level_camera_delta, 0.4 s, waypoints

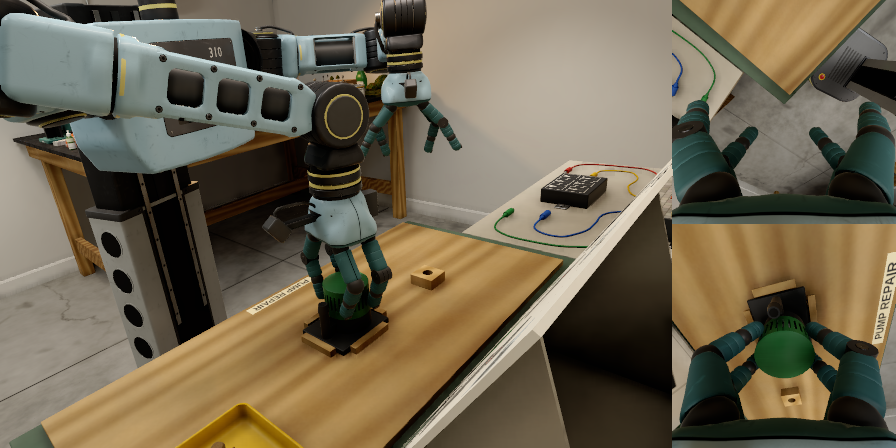R -15 288 486, 0 100 1, -55 -1 84, 41, tips 20 -28 129, 19 30 131, -19 30 131, -19 -30 131. L 111 188 798, 0 100 0, -100 0 5, 112, tips 19 83 123, 19 -82 123, -19 -39 131, -19 38 131. Base. Camera 346, -4 37 93, 100 10 0

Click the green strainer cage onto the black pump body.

R495438505499498500530t499484502i500514500m500513500r500487500 L500500500t500500500i500500500m500501500r500500500 B500500500
